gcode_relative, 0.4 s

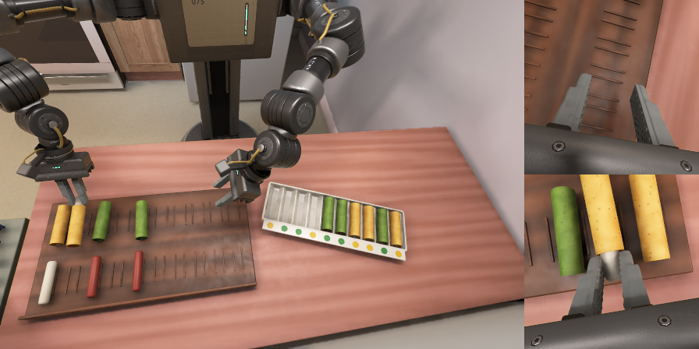R 582 -431 64, 50 -2 -87, -3 -100 0, 18. L 652 -78 125, -2 -57 -82, -100 3 0, 41. Base. Camera 932 -93 725, -46 19 -87, 21 97 10

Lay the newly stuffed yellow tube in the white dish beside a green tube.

T1 G91 G1 X16.2 Y60.1 Z12.8 A0.0 B0.0 C21.2 S14.5
T2 G91 G1 X-1.3 Y-5.3 Z0.7 A0.0 B0.1 C-1.1 S41.0
